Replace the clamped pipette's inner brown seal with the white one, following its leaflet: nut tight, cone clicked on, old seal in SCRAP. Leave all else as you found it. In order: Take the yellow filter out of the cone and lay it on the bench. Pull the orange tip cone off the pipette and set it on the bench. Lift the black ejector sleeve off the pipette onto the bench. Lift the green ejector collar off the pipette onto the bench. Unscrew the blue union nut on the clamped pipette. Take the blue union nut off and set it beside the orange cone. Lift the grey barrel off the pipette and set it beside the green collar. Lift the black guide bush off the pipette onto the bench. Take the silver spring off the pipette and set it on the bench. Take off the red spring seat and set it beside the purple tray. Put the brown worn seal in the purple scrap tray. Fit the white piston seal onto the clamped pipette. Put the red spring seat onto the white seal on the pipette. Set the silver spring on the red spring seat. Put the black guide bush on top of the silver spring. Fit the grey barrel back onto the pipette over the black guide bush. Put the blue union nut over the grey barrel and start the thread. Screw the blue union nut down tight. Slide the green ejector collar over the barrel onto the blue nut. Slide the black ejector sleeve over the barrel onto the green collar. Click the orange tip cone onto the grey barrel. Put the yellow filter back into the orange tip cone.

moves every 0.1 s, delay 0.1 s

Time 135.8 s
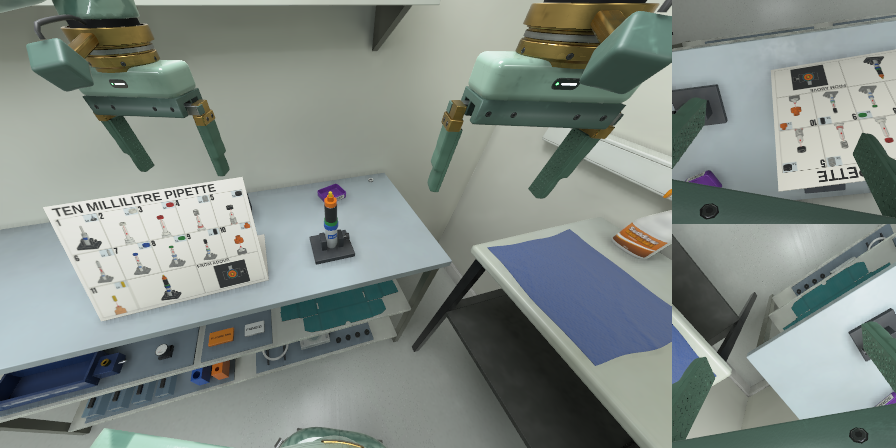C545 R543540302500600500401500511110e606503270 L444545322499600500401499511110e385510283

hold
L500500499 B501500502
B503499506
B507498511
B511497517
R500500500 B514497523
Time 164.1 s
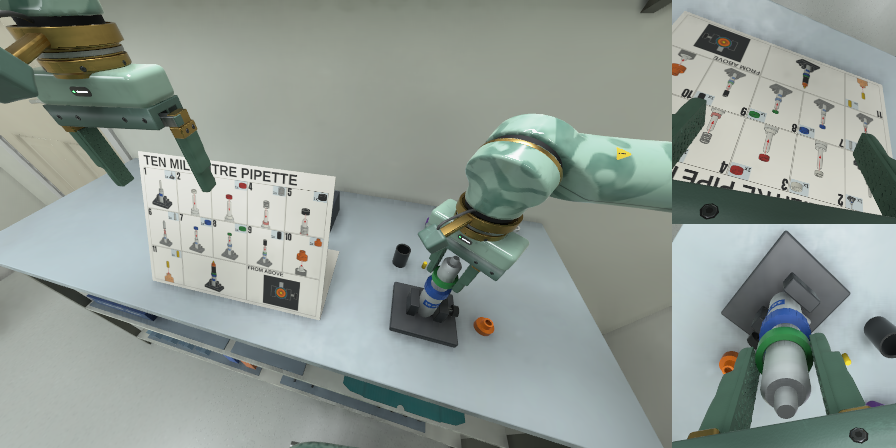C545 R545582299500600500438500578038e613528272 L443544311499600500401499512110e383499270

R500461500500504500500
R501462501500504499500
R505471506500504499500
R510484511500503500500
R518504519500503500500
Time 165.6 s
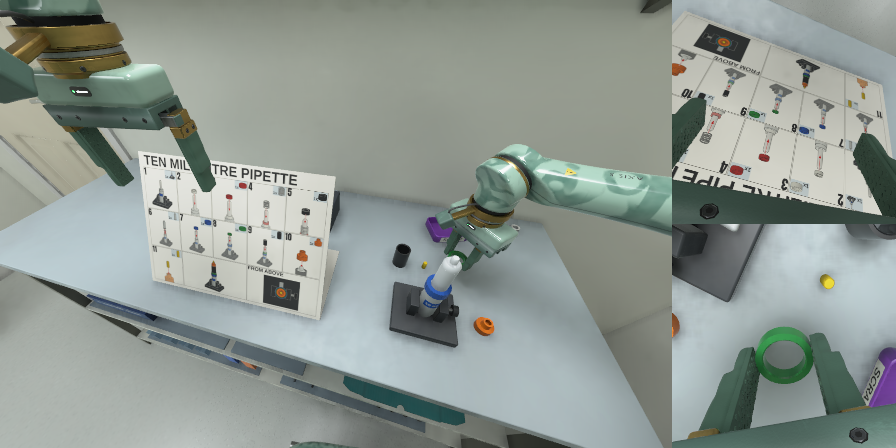C545 R567605323500600499456500590038e616538270 L443544311499600500401499512110e383499270

R505537505501504500500
R502525502
R500514500
hold
R500501499
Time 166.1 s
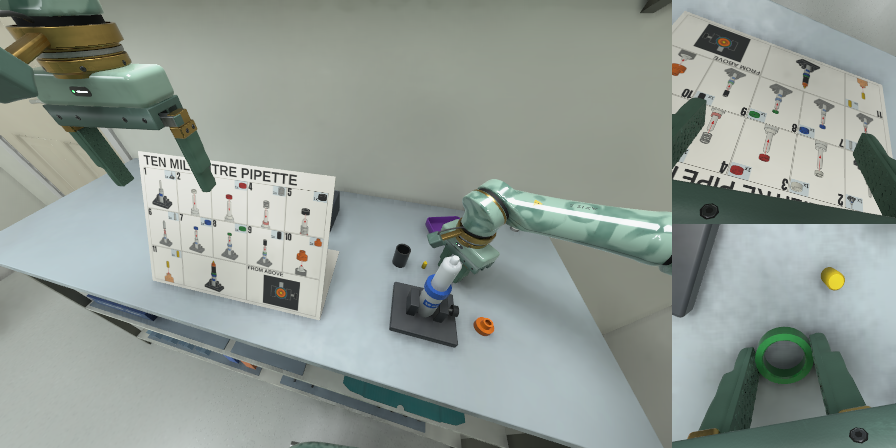C545 R569619325500600500460500592038e614546272 L443544311499600500401499512110e383499270

R500501499
hold
R500501499500500500519
hold
hold
hold
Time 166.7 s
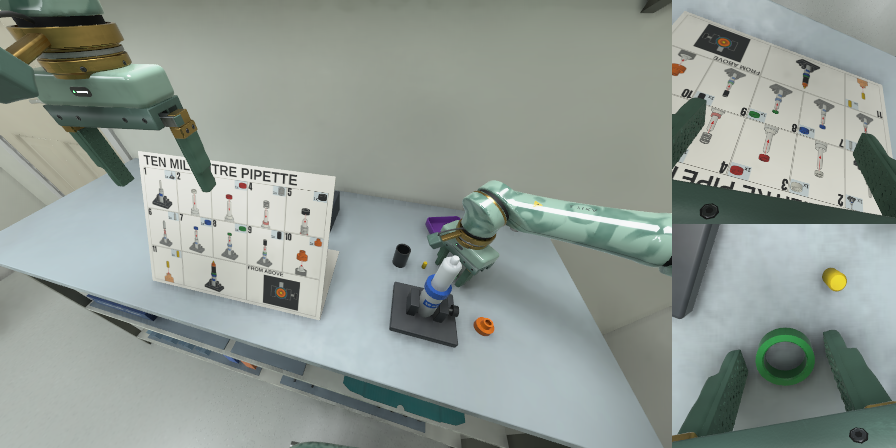C545 R569620325500600500460500592057e614547271 L443544311499600500401499512110e383499270

R500498500500503500500
R500493500500521500500
R499487500500539500500
R499478499500547500500
R499470498500549500500
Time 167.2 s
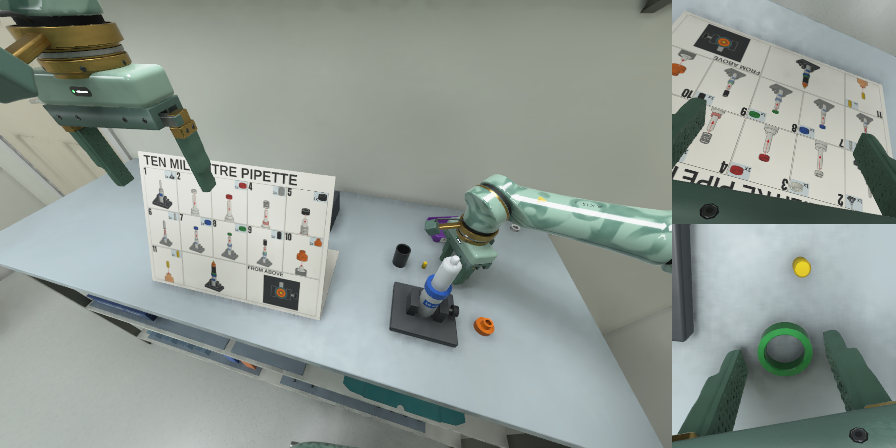C545 R568616325500600500499500600057e615546271 L443544311499600500401499512110e383499270

R497465496500549500500
R494465494500549500500
R491466491500549500500
R489467489500549500500
R487469486500549500500
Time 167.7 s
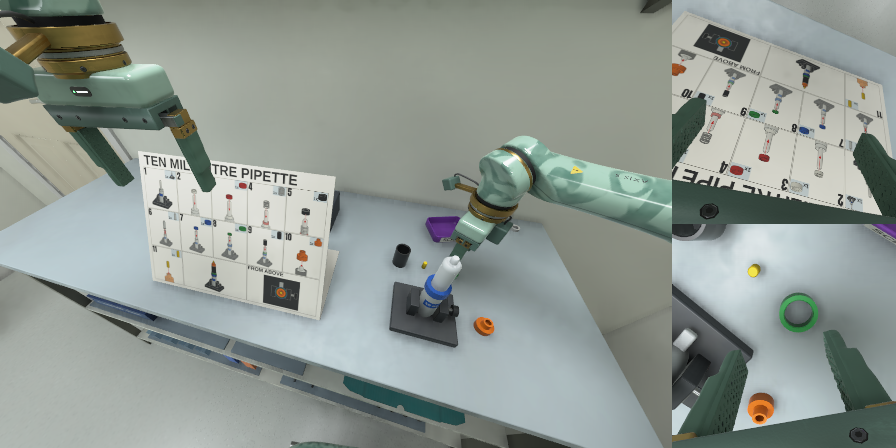C545 R565597322500600500580500560057e616542270 L443544311499600500401499512110e383499270

R485472483500549500500
R483474481500549500500
R482474480500549500500
R481475480500549500500e494502506
R481475480499549500500
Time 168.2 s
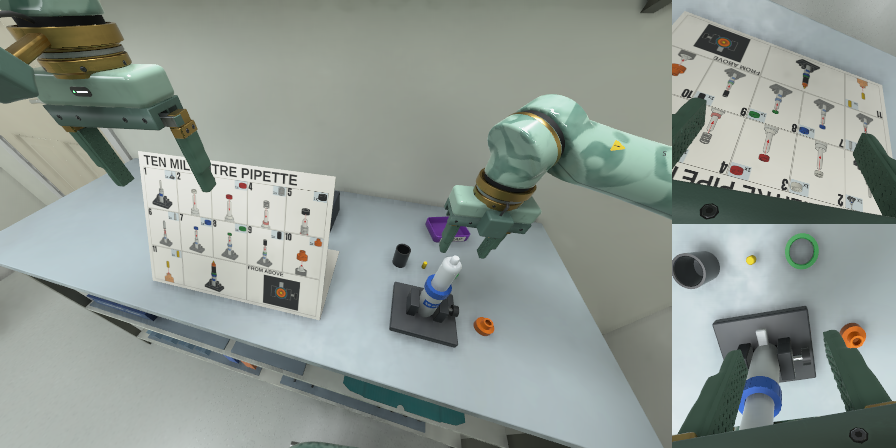C545 R557582312500600501596500471057e616539270 L443544311499600500401499512110e383499270

R482475480499549501500
R482476480500549501500
R484479482499549500500e491495509
R486482485499548500500e491490508
R489488489500548500500e493494506
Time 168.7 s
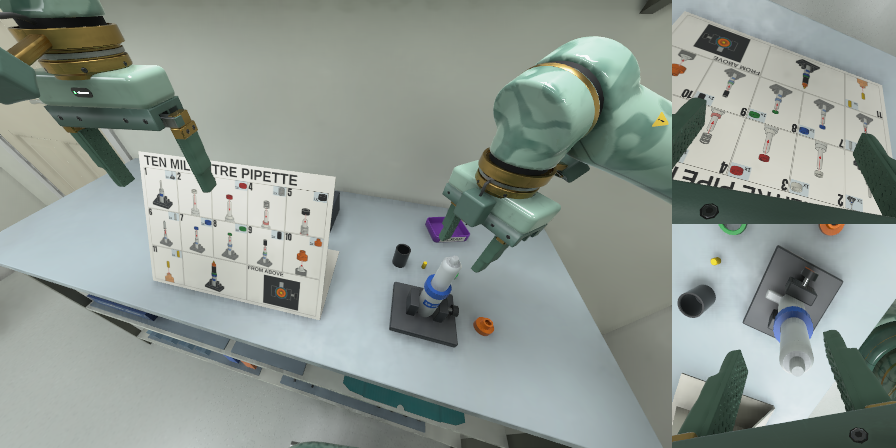C545 R548570302500600500533500406057e611539275 L443544311499600500401499512110e383499270

R493493492500546500500e497497503
R497497496499529501500e498496501
Re500499500
hold
hold
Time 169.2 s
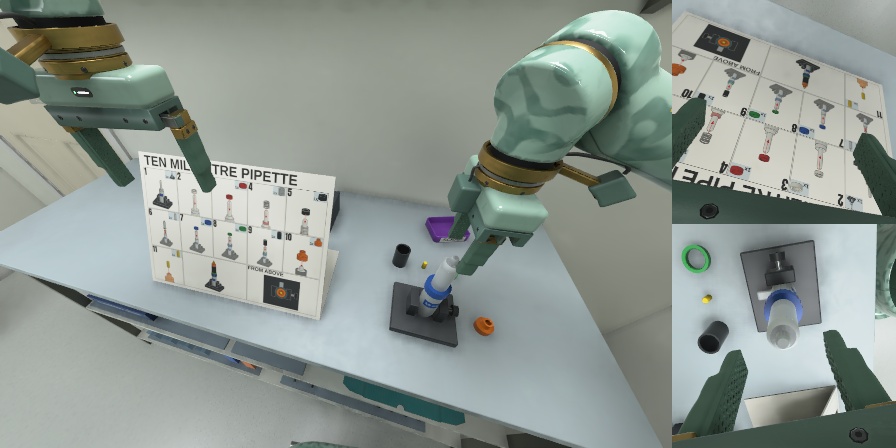C545 R545567299500600500480500402057e610537276 L443544311499600500401499512110e383499270

R500509499
R501519499
R501528500
R500533500
R500535499
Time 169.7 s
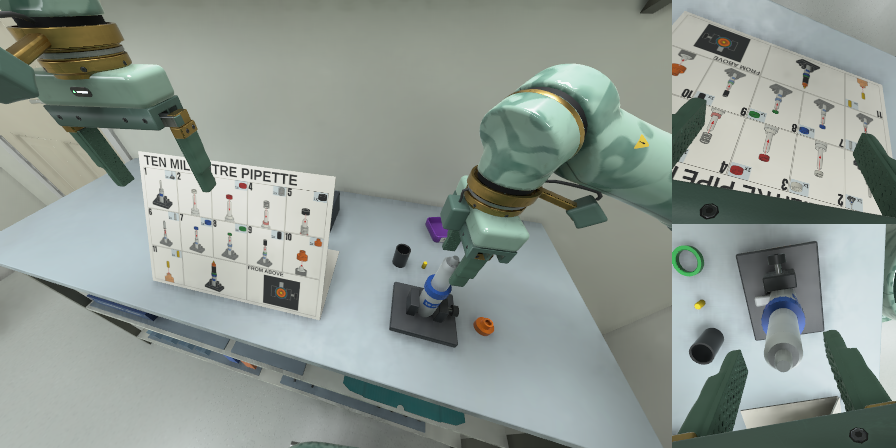C545 R545577299500600499481499402057e610542276 L443544311499600500401499512110e383499270

R500533499
R500526499
R500517499
R500508499
hold
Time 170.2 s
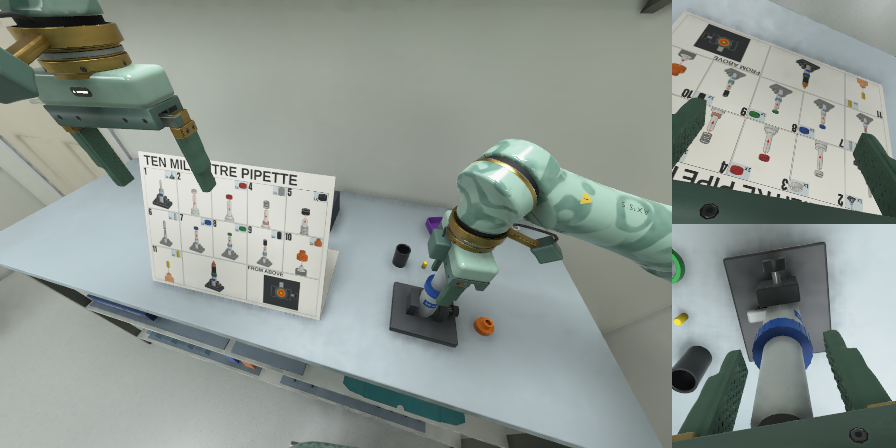C545 R545591299500600500481499402057e611552274 L443544311499600500401499512110e383499270

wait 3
R500500500
R500500501500500499460
R500500501500500499460
R499499499500500500460
R499499499500500500490
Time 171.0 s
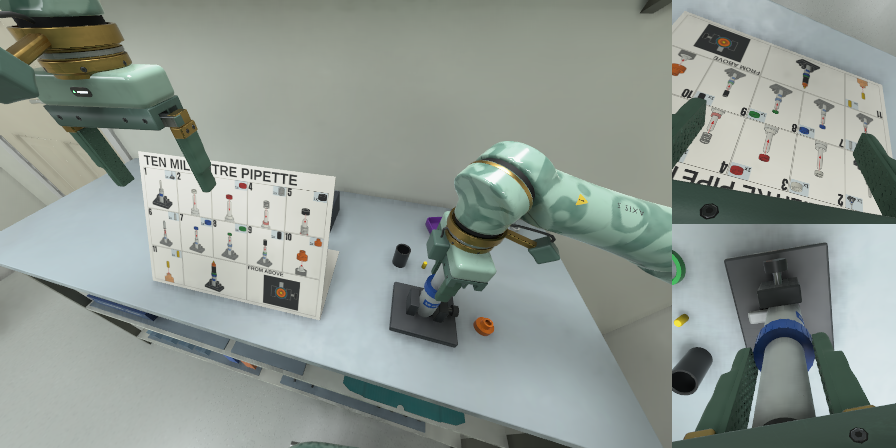C545 R545591300500600500481500402042e611552274 L443544311499600500401499512110e383499270

R499499500500496500490
R499499500500475500490
R500499499500453501500
R500499499500443501500
R500499499500441500500
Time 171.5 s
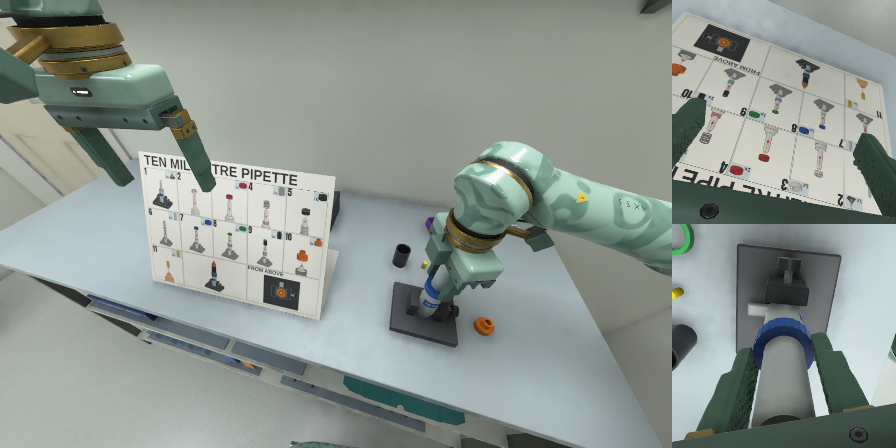C545 R545591300500600500517500401041e612549274 L443544311499600500401499512110e383499270

R500499500500441500500
R500499500500442500500
R500499500501442500500
R500499500501442500500
R500499500500442500500
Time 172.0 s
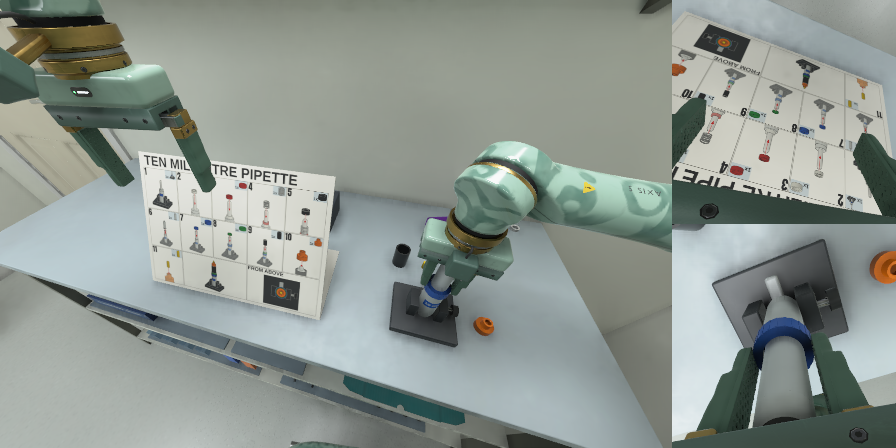C545 R545591300500600500596500472040e613541274 L443544311499600500401499512110e383499270

R500499500500442500500
R500499500500442500500
R500499500500442500500
R500499499500442500500
R499499499500442500500
